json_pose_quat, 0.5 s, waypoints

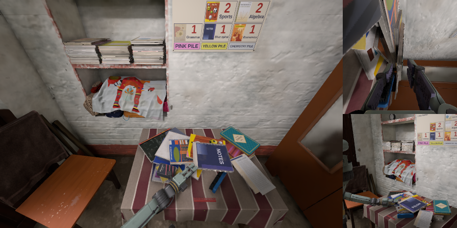R 673 -130 86, 67 -74 -7, 4 -5 100, 36. Base. Head 0 36. Camera 243 0 816, 81 0 -59, 0 -100 0
{"arm": {"position": [0.673, -0.130, 0.086], "rotation": [0.638, 0.682, 0.261, 0.246], "gripper": 0.036}, "base": [0.000, 0.000, 0.000], "head": [-0.001, 0.627]}

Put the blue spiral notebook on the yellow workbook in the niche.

{"arm": {"position": [0.706, -0.167, 0.083], "rotation": [0.636, 0.683, 0.263, 0.247]}, "head": [-0.001, 0.623]}
